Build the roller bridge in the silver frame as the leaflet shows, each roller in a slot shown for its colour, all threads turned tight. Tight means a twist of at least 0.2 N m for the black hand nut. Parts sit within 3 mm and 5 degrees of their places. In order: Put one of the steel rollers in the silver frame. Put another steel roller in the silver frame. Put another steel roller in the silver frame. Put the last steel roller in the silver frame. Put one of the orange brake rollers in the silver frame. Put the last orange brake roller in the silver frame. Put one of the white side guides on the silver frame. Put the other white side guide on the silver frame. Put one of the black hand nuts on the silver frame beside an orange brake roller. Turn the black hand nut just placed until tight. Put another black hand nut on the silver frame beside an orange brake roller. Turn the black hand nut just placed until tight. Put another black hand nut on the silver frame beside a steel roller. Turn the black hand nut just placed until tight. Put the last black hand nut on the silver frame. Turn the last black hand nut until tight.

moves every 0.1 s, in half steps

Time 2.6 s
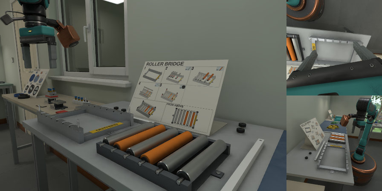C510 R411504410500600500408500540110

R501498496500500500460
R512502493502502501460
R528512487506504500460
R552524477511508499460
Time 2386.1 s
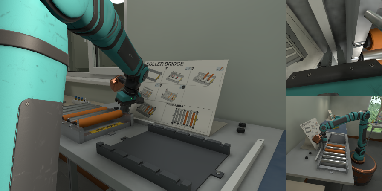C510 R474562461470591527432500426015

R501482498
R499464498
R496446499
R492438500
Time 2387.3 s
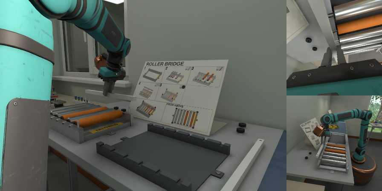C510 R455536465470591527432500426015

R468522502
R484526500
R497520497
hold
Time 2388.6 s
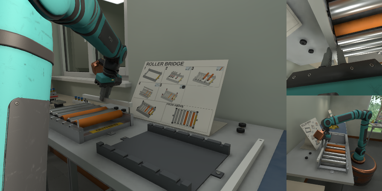C510 R452542465470591528432500426015

R501512496
R501512498
R501508498
R501508498
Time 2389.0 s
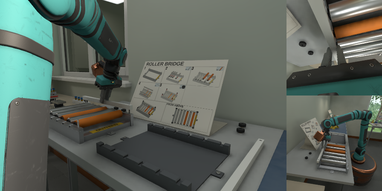C510 R452545465470591527432500426015

R501508498
R501510498
R501510498
R501510498
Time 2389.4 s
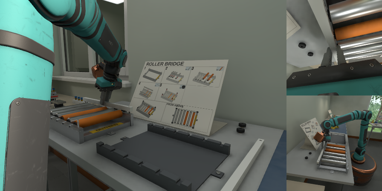C510 R452547465470591527432500426015

R501510498
R501510498
R501510498
R501506498
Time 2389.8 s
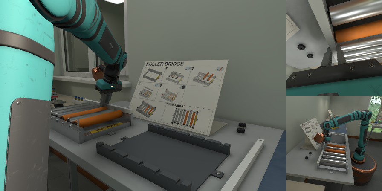C510 R452549465470591527432500426015

hold
hold
R501496498
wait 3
R501498498500500500513
hold
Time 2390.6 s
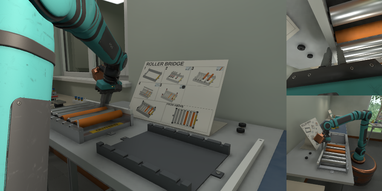C510 R452549465470591527432500426016

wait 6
R501496496
hold
hold
hold
R503478497
R504460495502500501504
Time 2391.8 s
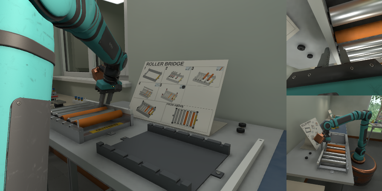C510 R452549465470591527432499426028

R510442486502504499500
R519442470502508501500
R533456447500518500500
R550474424502526501500
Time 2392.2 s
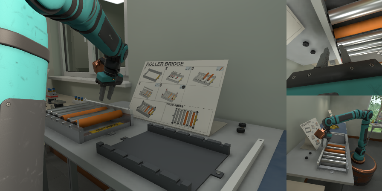C510 R455540461471591529429500429032

R561490405502532501500
R571498393502536499500
R574502388502538499500
R575504386502538499500
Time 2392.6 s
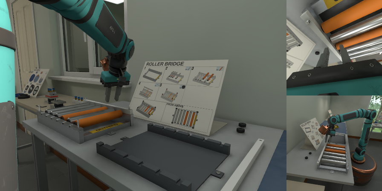C510 R466539444477591536416501445032

R575504386502538499500
R575504386501538498500
R575504386500538500500
R575504384500538500500
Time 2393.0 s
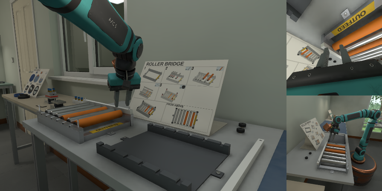C510 R479541425486590541406501466032

R575504384502538499500
R575504384502540499500
R575504386501540498500
R575504386501538498500
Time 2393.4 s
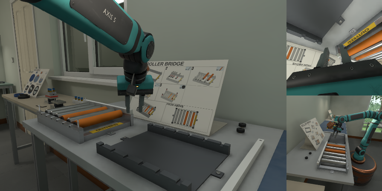C510 R492542405495589545401501488032

R575502384501538498500
R575502384501538498500
R575504384501540498500
R577504384501540498500
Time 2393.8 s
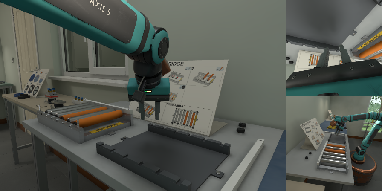C510 R505542386506589546401501511032

R576504382501538498500
R576504382501538498500
R576504382501538498500
R576504382501540498500
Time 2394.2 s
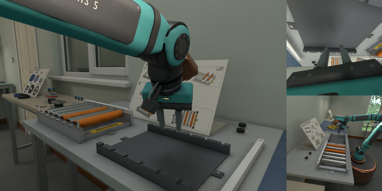C510 R518543366516588544406500533032

R576504382501540498500
R576502382501540498500
R575504386500538500500
R571504391498536499500
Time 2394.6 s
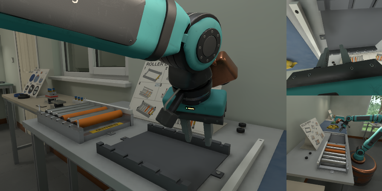C510 R531544346525588541416499554032

R563514407498530499500
R551524429499524498500
R536532458499516498500
R522534481
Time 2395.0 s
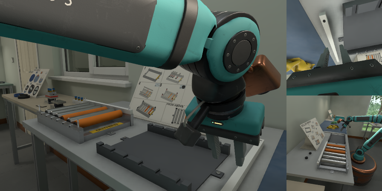C510 R540548333532587537425499566032

R512524495498504499500
hold
hold
R501500498
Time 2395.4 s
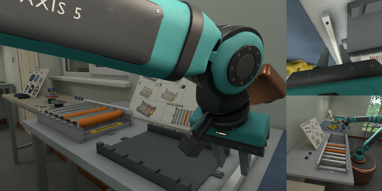C510 R541551332532588535426500568032

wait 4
R500500500
hold
hold
R509502511
R522504525
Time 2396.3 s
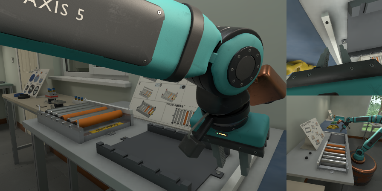C510 R542552333533588535426500568032

R540508544
R551510555
R560512562
R561514564
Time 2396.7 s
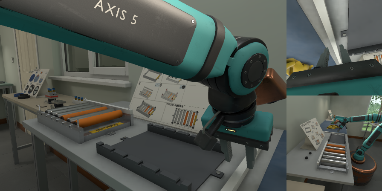C510 R551554343532588535426500568032

R553518556
R541520547
R529524531
R521526522
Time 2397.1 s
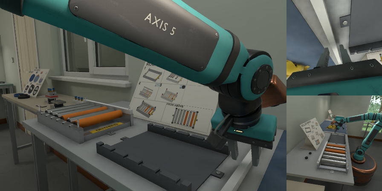C510 R558558351532588535426500568032

R515528514
R508524510
R503516505
hold
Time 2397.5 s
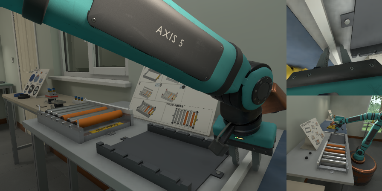C510 R560562353532588535426500568032

hold
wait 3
R499498498500500500468
hold
hold
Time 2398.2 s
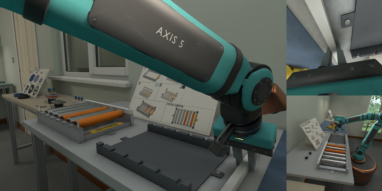C510 R560562353532588535426500568015

hold
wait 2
R498480499
R496460501
R482444505500496500500
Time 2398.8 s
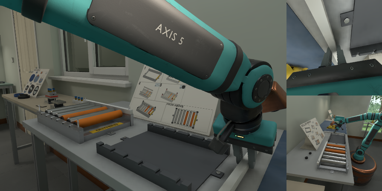C510 R559560353532588535426500568015

R464440511500490500500
R435446519502478501500
R405452528502470501500
R382458536502464501500
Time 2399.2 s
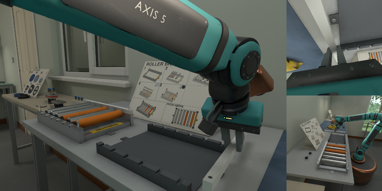C510 R550551356529588538420500560015

R371458539500462500500
R368460543502460501500
R366460542502458501500
R366460542501458502500
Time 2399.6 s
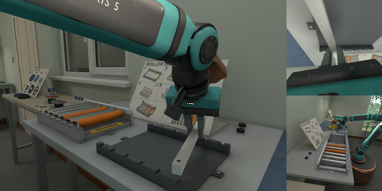C510 R528544363520588544408501540015

R367460540501458502500
R367460540501458502500
R367460540501458502500
R366462542501458502500
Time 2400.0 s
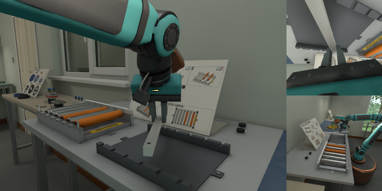C510 R506538370509588547401501517015

R367464547501460502500
R368468551501460502500
R367474555501460502500
R370478558501458502500
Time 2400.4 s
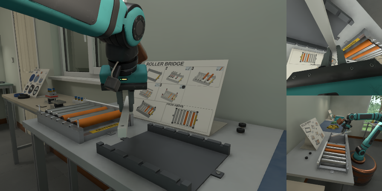C510 R483532378498588548400501493015

R371482562501458502500
R372486567501460502500
R373492571501462502500
R376494574501462502500
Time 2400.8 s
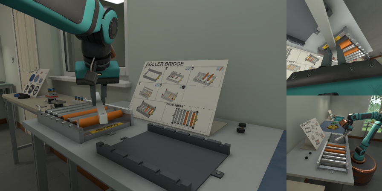C510 R462530389487588546405501470015

R379500577499462502500
R381502579499462502500
R383506580499464502500
R384508582501464502500
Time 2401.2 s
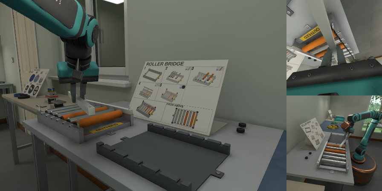C510 R441530403477588541414501450015

R385510580501464502500
R387510581501466502500
R394512577499468502500
R412522563499474502500
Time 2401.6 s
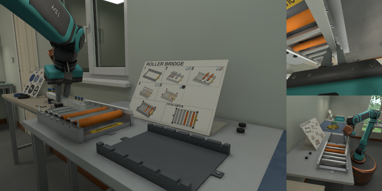C510 R422532416469588536425501433015

R435532547501480502500
R462540527501488502500
R480538513
R493528504
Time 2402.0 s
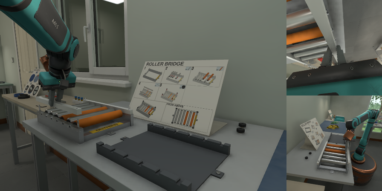C510 R413539423465588533432500427015

R500514500500498500500
hold
hold
R501496498
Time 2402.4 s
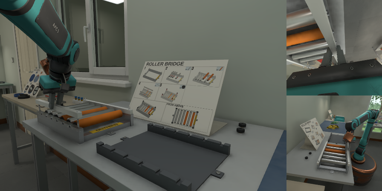C510 R413541423465588532433500426015

hold
hold
R501496496
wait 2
R501498496
R501504496
R501508496
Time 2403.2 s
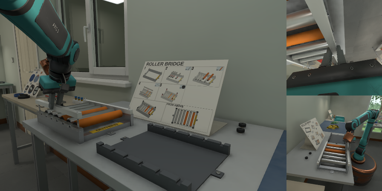C510 R413541423465588532433500426015

R501510498
R501510498
R501510498
R501510498
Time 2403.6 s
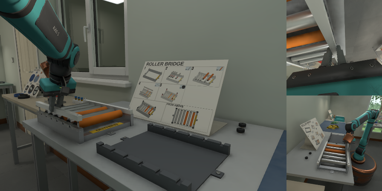C510 R413544423465588532433500426015

R501510498
R501510498
R501510496
R501510496
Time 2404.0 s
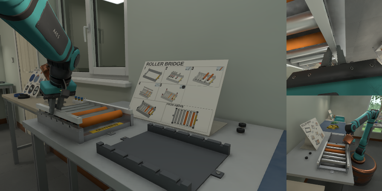C510 R413546423465588532433500426015

R501510496
R501510498
R501510498
R501510498
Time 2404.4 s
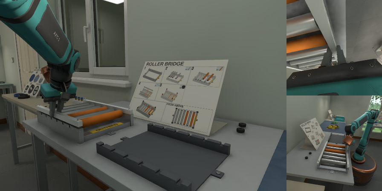C510 R413548423465588532433500426015

R501510498
R501508498
hold
hold
hold
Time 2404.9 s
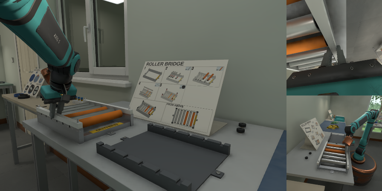C510 R413550423465588533433500426015

R501500498500500500513
hold
hold
hold
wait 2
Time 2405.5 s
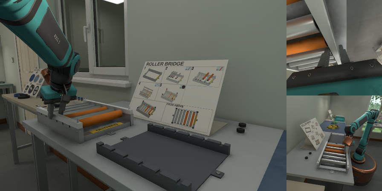C510 R413550423465588532433500426028

R501476496
R504456495500500500510
R514436487500502500500
R530434475500504500500
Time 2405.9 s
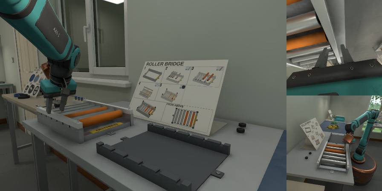C510 R414543422465588532432500427038

R554446455502508501500
R575464438502512501500
R594478422502514501500
R604484416500516500500
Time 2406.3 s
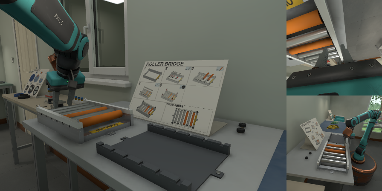C510 R427537412467587536427500431038

R607484413500516500500
R607486413500516500500
R607486413500516500500
R609486412501516498500
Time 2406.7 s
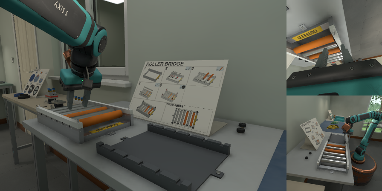C510 R446535397469587539421500438038

R609486412501518498500
R607486411501518498500
R607486411498516499500
R607486413499516498500
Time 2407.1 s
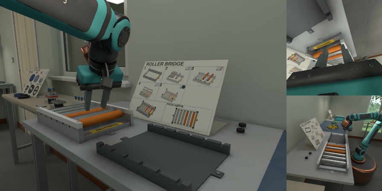C510 R465532382473587542415500447038

R606488415499516498500
R604488416501516498500
R604488416499516498500
R601486418499516498500
